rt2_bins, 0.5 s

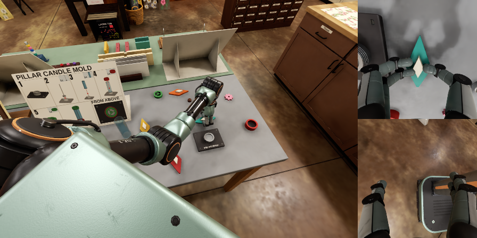R -109 -313 630, -60 16 -78, -2 98 22, 126, tips 0 -75 146, 12 74 147, -12 74 147. L 587 177 862, 0 0 -100, 70 72 0, 15, tips 0 18 129, 12 -17 128, -12 -11 131. Base. Head 32 55. Camera 113 37 1553, 49 30 -82, 53 -85 0

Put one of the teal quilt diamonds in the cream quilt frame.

0 128 128 128 128 128 128 0 128 128 128 128 128 128 128 128 128 120 133 169 123 111 149 255 128 127 128 128 130 128 128 131 127 128 128 128 128 128
